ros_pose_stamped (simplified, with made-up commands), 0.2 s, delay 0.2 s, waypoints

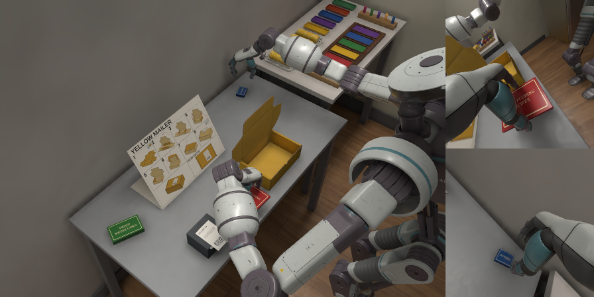R 966 -309 126, -1 -1 -100, 94 33 -1, 68, tips 21 14 153, 30 102 155, 6 103 154. L 513 240 92, 0 0 -100, 4 100 0, 66, tips 20 0 154, 22 -116 156, 9 -56 79. Base. Camera -56 1109 1528, 42 -51 -75, -78 -63 0
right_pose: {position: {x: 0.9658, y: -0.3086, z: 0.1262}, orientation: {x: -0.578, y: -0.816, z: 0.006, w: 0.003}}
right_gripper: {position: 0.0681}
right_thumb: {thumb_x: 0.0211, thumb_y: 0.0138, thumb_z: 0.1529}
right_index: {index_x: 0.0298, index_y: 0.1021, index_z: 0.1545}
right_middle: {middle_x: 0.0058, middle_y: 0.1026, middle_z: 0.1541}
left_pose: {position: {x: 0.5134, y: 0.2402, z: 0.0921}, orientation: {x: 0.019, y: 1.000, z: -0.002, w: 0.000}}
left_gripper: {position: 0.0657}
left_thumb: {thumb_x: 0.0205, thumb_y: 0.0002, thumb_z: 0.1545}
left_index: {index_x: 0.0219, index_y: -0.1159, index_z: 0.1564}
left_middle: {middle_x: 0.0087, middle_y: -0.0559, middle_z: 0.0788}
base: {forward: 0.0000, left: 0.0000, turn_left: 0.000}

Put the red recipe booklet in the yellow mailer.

right_pose: {position: {x: 0.9662, y: -0.3087, z: 0.1258}, orientation: {x: -0.576, y: -0.817, z: 0.005, w: 0.002}}
right_gripper: {position: 0.0683}
right_thumb: {thumb_x: 0.0214, thumb_y: 0.0142, thumb_z: 0.1529}
right_index: {index_x: 0.0297, index_y: 0.1020, index_z: 0.1545}
right_middle: {middle_x: 0.0058, middle_y: 0.1021, middle_z: 0.1542}
left_pose: {position: {x: 0.5140, y: 0.2400, z: 0.0923}, orientation: {x: 0.019, y: 1.000, z: -0.002, w: -0.001}}
left_gripper: {position: 0.0502}
left_thumb: {thumb_x: 0.0203, thumb_y: -0.0071, thumb_z: 0.1555}
left_index: {index_x: 0.0214, index_y: -0.1093, index_z: 0.1573}
left_middle: {middle_x: 0.0087, middle_y: -0.0560, middle_z: 0.0788}
base: {forward: -0.0004, left: -0.0003, turn_left: 0.001}
